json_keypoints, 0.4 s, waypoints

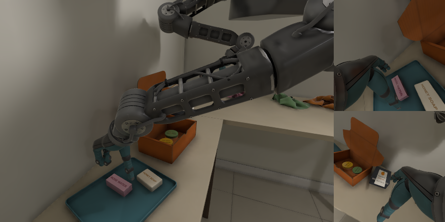R 133 -54 195, 6 12 -99, 89 -46 -1, 96, tips 15 -12 123, 21 106 124, 4 106 125, -13 107 122. L 541 327 81, 0 0 -100, -75 66 0, 92, tips 15 7 125, 24 -100 125, 6 -100 126, -10 -40 66. Base. Camera 454 733 419, -12 -91 -40, -99 13 0
{"right": {"points": [125.8, -68.6, 314.4, 81.2, -27.4, 195.7, 184.1, -80.9, 195.1], "thumb": [14.9, -12.0, 123.1], "index": [21.1, 105.6, 124.2], "middle": [3.9, 106.3, 125.3], "ring": [-12.5, 106.7, 121.6]}, "left": {"points": [541.5, 326.9, 201.0, 498.8, 364.1, 81.3, 583.3, 290.3, 80.8], "thumb": [15.2, 6.9, 124.6], "index": [23.8, -100.2, 125.5], "middle": [6.2, -100.5, 125.6], "ring": [-10.0, -40.4, 66.0]}, "base": [0.0, 0.0, 0.000]}

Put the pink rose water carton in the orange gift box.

{"left": {"points": [539.8, 326.2, 142.4, 497.5, 363.7, 22.6, 581.3, 289.2, 22.2], "thumb": [15.1, 6.5, 124.3], "index": [23.7, -99.8, 125.5], "middle": [6.1, -101.1, 125.5], "ring": [-10.0, -40.3, 65.3]}, "base": [-0.1, -0.2, 0.000]}
